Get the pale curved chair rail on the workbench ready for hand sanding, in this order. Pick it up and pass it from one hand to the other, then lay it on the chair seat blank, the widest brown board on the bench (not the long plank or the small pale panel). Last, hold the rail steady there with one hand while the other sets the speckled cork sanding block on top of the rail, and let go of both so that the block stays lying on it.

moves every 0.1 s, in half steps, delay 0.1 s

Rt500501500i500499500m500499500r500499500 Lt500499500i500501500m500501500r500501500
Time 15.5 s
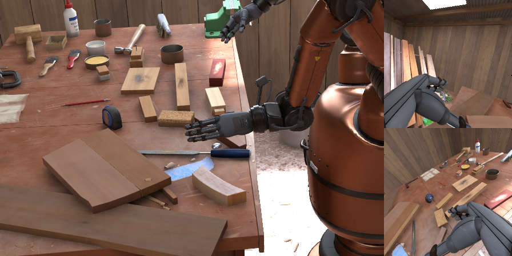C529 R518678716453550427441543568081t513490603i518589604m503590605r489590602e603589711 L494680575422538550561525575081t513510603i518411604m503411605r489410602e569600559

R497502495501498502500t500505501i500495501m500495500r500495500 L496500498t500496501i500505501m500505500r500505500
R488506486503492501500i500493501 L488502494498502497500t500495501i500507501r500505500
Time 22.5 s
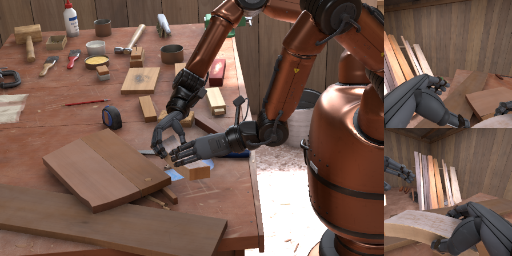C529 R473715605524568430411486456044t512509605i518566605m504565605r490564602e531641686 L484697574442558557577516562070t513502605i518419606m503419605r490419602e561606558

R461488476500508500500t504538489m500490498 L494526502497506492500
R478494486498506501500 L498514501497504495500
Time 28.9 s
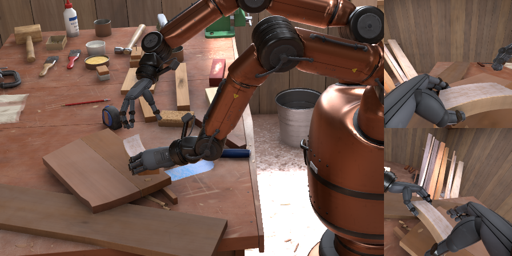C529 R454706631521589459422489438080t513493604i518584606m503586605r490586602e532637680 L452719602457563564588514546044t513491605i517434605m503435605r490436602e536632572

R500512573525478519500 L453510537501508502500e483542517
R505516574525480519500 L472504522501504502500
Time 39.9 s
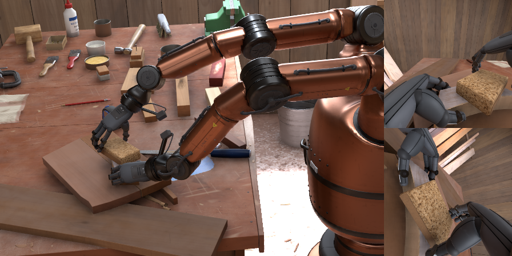C529 R430725636474595520425493434076t513495604i518584606m504584606r489584602e531657654 L440732611465559573593512536045t513492605i518433605m504434605r489436602e530655572

R513436491 L504494495t500508499i500491500m500491500r500491500
R516430489e520442479 L506486488t500512499i500486500m500486500r500488500
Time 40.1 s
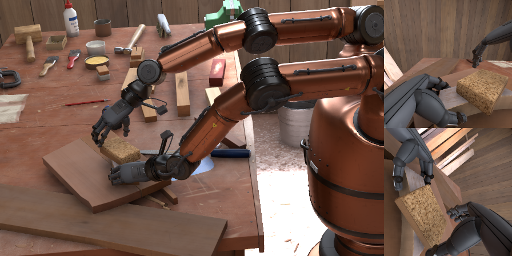C529 R431720635474594519425493434076t513495604i518584606m504584606r489584602e532652652 L440732611465559573593512536049t513494605i518431606m503432605r490435602e530655572

R516430489e520448479 L510472479t500508500i500491500m500490500r500485500
R514440493499502498500e518458487 L514460471t500502500i500497499r500492500
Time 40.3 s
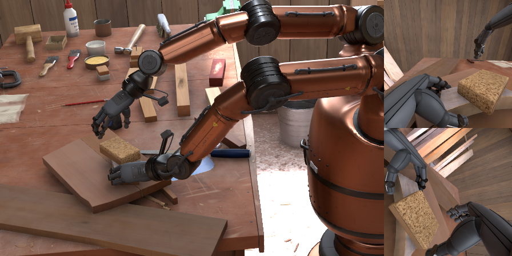C529 R433712634474594520425493434076t513495604i518584606m504584606r489584602e535645650 L440731610465559573593511536063t513500604i518423606m503425606r490427602e531653571

R509460496e512474492 L517450464
R506482498500500500500 L520446459t500498500
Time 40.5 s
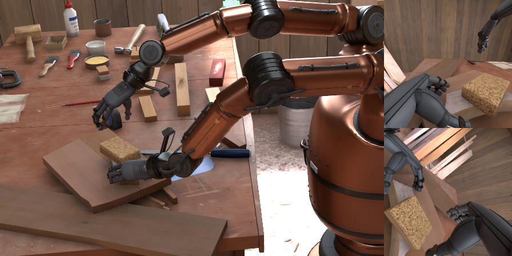C529 R434705632474595519425493434076t513495604i518584606m504584606r489584602e536640649 L442727606465559573593511536071t513503604i518420606m503420605r490419602e532649568

R502492499 L521442454
L521442454
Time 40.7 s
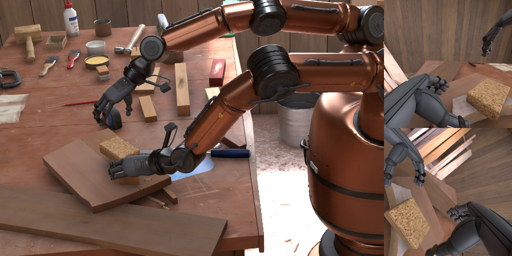C529 R435703632474595519425493434076t513495604i518584606m504584606r489584602e537639648 L445720601465559573593511536069t513502604i518420605m503420605r490419602e536641563

L519454465
L513470476
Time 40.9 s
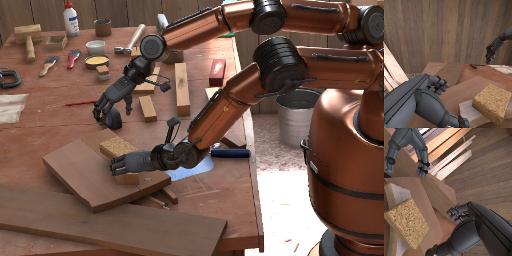C529 R435703632474595519425493434076t513495604i518584606m504584606r489584602e537639648 L446715597465559573593511536069t513502604i518420605m503420605r490419602e538638561

L506486488
hold
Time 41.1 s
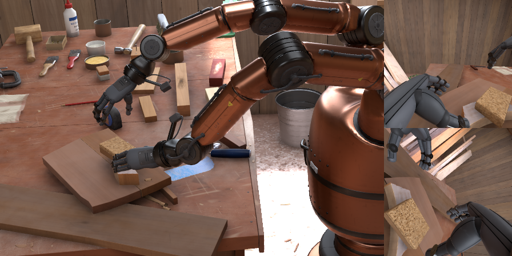C529 R435703632474595519425493434076t513495604i518584606m504584606r489584602e537639648 L448712594465559573593511536069t513502604i518420605m503420605r490419602e540635559

hold
hold
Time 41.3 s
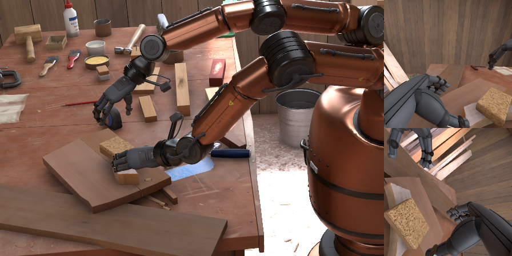C529 R435703632474595519425493434076t513495604i518584606m504584606r489584602e537639648 L448711594465559573593511536069t513502604i518420605m503420605r490419602e540635558

hold
hold
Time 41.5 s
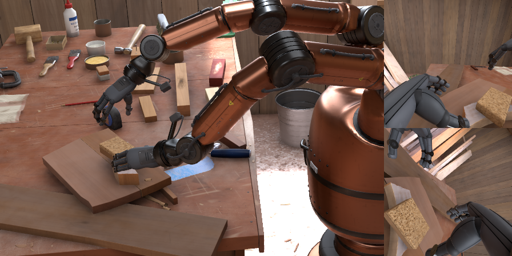C529 R435703632474595519425493434076t513495604i518584606m504584606r489584602e537639648 L448711594465559573593511536069t513502604i518420605m503420605r490419602e540635558

hold
hold
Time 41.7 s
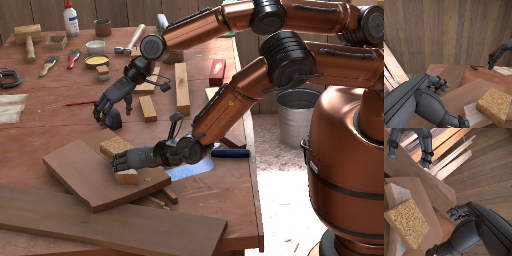C529 R435703632474595519425493434076t513495604i518584606m504584606r489584602e537639648 L448711594465559573593511536069t513502604i518420605m503420605r490419602e540635558

hold
hold
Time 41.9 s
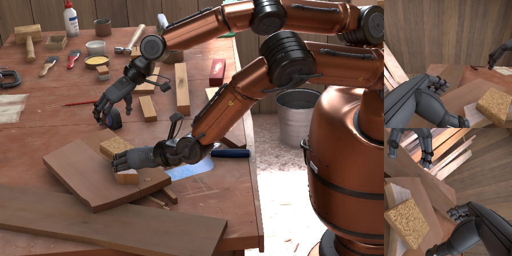C529 R435703632474595519425493434076t513495604i518584606m504584606r489584602e537639648 L448711594465559573593511536069t513502604i518420605m503420605r490419602e540635558

done
